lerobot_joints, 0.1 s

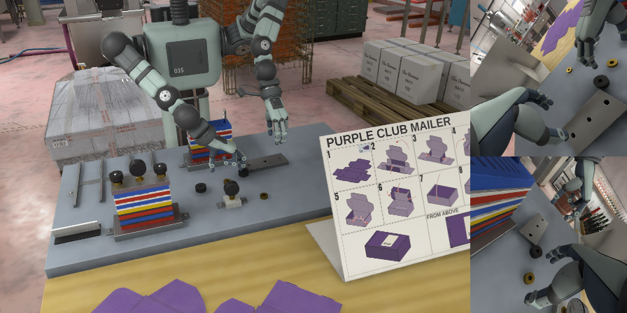R joints 111 7 37 71 1 -35 -77, 566 14 54, 0 0 -100, 14 99 0, 68, tips 13 -1 104, 20 80 105, 5 80 105, -8 34 55. L joints 141 19 25 119 32 12 -2, 515 183 100, -1 0 -100, -100 -6 1, 49, tips 13 -9 105, 20 -70 105, 5 -71 106, -8 -34 56. Torso joints 667. Base. Camera 1526 -210 648, -84 22 -49, 28 96 -4
{"right_j1.pos": 110.8, "right_j2.pos": 6.6, "right_j3.pos": 37.0, "right_j4.pos": 70.8, "right_j5.pos": 0.9, "right_j6.pos": -35.1, "right_j7.pos": -77.0, "right_grip.pos": 85, "right_thumb_x.pos": 13.0, "right_thumb_y.pos": -1.0, "right_thumb_z.pos": 104.2, "right_index_x.pos": 20.4, "right_index_y.pos": 79.7, "right_index_z.pos": 105.1, "right_middle_x.pos": 5.2, "right_middle_y.pos": 79.8, "right_middle_z.pos": 105.1, "right_ring_x.pos": -8.1, "right_ring_y.pos": 34.1, "right_ring_z.pos": 55.0, "left_j1.pos": 140.7, "left_j2.pos": 18.7, "left_j3.pos": 24.9, "left_j4.pos": 118.8, "left_j5.pos": 31.8, "left_j6.pos": 12.2, "left_j7.pos": -1.9, "left_grip.pos": 61, "left_thumb_x.pos": 12.7, "left_thumb_y.pos": -8.8, "left_thumb_z.pos": 105.1, "left_index_x.pos": 19.9, "left_index_y.pos": -70.1, "left_index_z.pos": 105.5, "left_middle_x.pos": 5.2, "left_middle_y.pos": -70.8, "left_middle_z.pos": 105.5, "left_ring_x.pos": -8.1, "left_ring_y.pos": -34.0, "left_ring_z.pos": 55.6, "t1.pos": 667.1, "forward.pos": 0.0, "left.pos": 0.0, "turn_left.pos": 0.0}

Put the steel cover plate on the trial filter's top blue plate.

{"right_j1.pos": 110.8, "right_j2.pos": 6.6, "right_j3.pos": 37.0, "right_j4.pos": 70.8, "right_j5.pos": 0.9, "right_j6.pos": -35.1, "right_j7.pos": -76.9, "right_grip.pos": 84, "right_thumb_x.pos": 13.0, "right_thumb_y.pos": -1.4, "right_thumb_z.pos": 104.2, "right_index_x.pos": 20.4, "right_index_y.pos": 79.5, "right_index_z.pos": 105.2, "right_middle_x.pos": 5.2, "right_middle_y.pos": 79.6, "right_middle_z.pos": 105.1, "right_ring_x.pos": -8.1, "right_ring_y.pos": 34.0, "right_ring_z.pos": 54.9, "left_j1.pos": 137.0, "left_j2.pos": 20.9, "left_j3.pos": 21.9, "left_j4.pos": 120.3, "left_j5.pos": 28.4, "left_j6.pos": 18.5, "left_j7.pos": -5.4, "left_grip.pos": 87, "left_thumb_x.pos": 12.7, "left_thumb_y.pos": 3.2, "left_thumb_z.pos": 105.1, "left_index_x.pos": 19.9, "left_index_y.pos": -82.1, "left_index_z.pos": 105.5, "left_middle_x.pos": 5.2, "left_middle_y.pos": -81.7, "left_middle_z.pos": 105.5, "left_ring_x.pos": -8.1, "left_ring_y.pos": -34.0, "left_ring_z.pos": 55.7, "t1.pos": 667.1, "forward.pos": -0.1, "left.pos": -0.1, "turn_left.pos": 0.0}
